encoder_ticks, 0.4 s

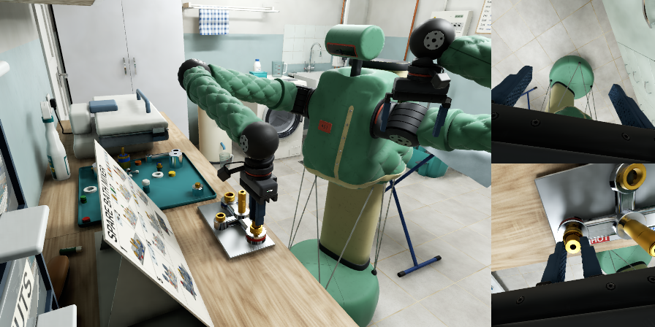R joints 107 11 -103 91 -74 80 -87, 747 163 937, 0 0 -100, -29 -96 0, 21. L joints 131 78 -90 136 -54 110 -85, 416 362 1156, -1 0 -100, 50 -86 0, 110. Torso joints 527. Base. Camera 1226 622 1384, -63 -66 -41, -73 68 2
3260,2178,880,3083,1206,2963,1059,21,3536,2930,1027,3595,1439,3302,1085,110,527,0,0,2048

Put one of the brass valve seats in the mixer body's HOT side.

3255,2178,878,3084,1201,2960,1060,0,3535,2930,1027,3596,1437,3301,1085,110,529,0,0,2048
